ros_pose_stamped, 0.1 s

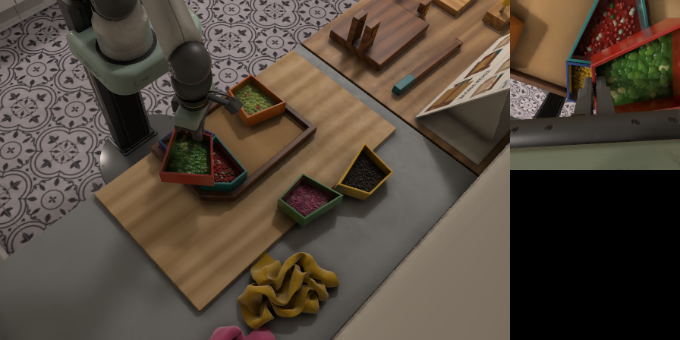R 458 -93 984, 0 0 -100, 48 -88 0, 4. Base. Camera 943 -435 1845, -34 37 -87, 70 72 3
pose: {position: {x: 0.4580, y: -0.0928, z: 0.9835}, orientation: {x: -0.969, y: -0.246, z: 0.001, w: 0.002}}
gripper: {position: 0.0041}
base: {forward: 0.0000, left: 0.0000, turn_left: 0.000}

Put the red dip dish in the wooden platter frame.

pose: {position: {x: 0.4599, y: -0.0559, z: 0.9845}, orientation: {x: -0.924, y: -0.382, z: 0.000, w: 0.000}}
gripper: {position: 0.0000}
base: {forward: 0.0000, left: -0.0001, turn_left: 0.000}
